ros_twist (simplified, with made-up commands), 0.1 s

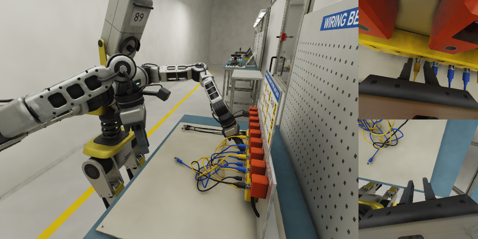R 328 -348 262, 18 7 -98, 42 -91 1, 24. L 595 83 67, 54 0 -84, -1 -100 0, 29. Base. Camera 553 -764 530, -27 88 -38, 95 30 0

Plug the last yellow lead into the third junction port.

right_twist: {linear: {x: 0.000, y: 0.000, z: 0.000}, angular: {x: 0.00, y: 0.00, z: 0.00}}
right_gripper: {position: 0.024}
left_twist: {linear: {x: 0.000, y: 0.000, z: 0.000}, angular: {x: 0.00, y: 0.00, z: 0.00}}
left_gripper: {position: 0.031}
cmd_vel: {linear: {x: 0.000, y: 0.000}, angular: {z: 0.00}}
